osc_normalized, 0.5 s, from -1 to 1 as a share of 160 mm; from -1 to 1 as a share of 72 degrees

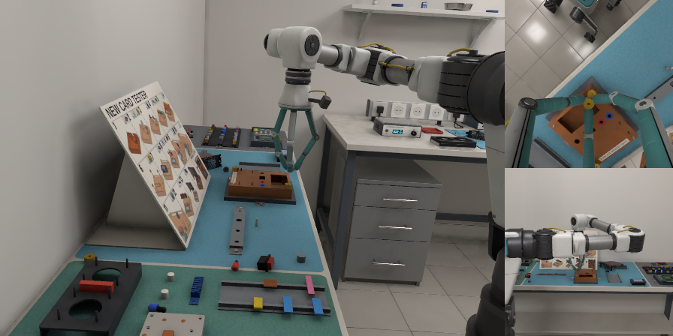R 347 -392 92, -1 1 -100, 99 10 -1, 13, tips 0 -13 198, 11 6 199, -11 6 199. Base. Camera 647 548 398, -20 -93 -31, -98 19 6

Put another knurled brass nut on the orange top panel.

[-0.080, -0.543, -0.105, 0.002, -0.004, -0.188, 1.00, 0.000, 0.000, 0.000, 0.000, 0.000, 0.000, 0.000, 0.000, 0.000, 0.000, 0.000, 0.000]
